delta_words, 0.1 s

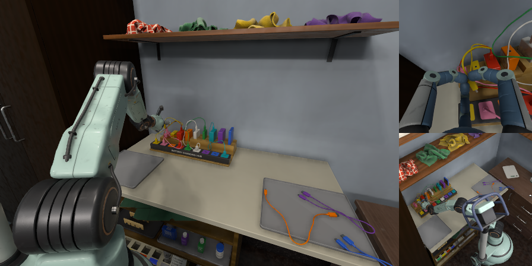R -217 387 1044, 29 38 88, 50 72 -48, 4, tips 0 -4 132, 12 7 132, -11 5 131. Base. Camera 551, 0 40 92, 100 0 0

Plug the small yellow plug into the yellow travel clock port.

R right 15 down 10 away 22 tipaway 3 cw 3 close 4t500503498i495498498m504499498 B500500500
